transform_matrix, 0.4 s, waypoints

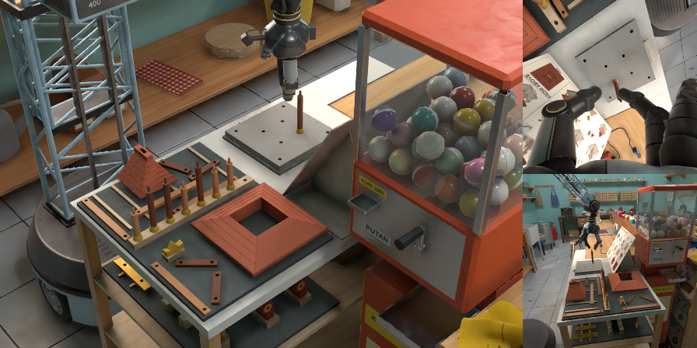R 698 109 1033, -6 3 -100, -83 55 7, 28, tips 0 -26 176, 30 121 161, 0 24 178, -30 120 161. Camera 1872 -1012 2041, -59 52 -62, 68 74 -2
matrix: -0.550 -0.833 -0.058 0.698 -0.835 0.549 0.032 0.109 0.005 0.066 -0.998 1.033; gripper: 0.028; thumb: 0.000 -0.026 0.176; index: 0.030 0.121 0.161; middle: 0.000 0.024 0.178; ring: -0.030 0.120 0.161

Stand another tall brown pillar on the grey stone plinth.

matrix: -0.650 -0.758 -0.055 0.707 -0.760 0.649 0.040 -0.057 0.005 0.068 -0.998 1.049; thumb: 0.000 -0.027 0.176; index: 0.030 0.125 0.157; middle: 0.000 0.025 0.178; ring: -0.030 0.125 0.157
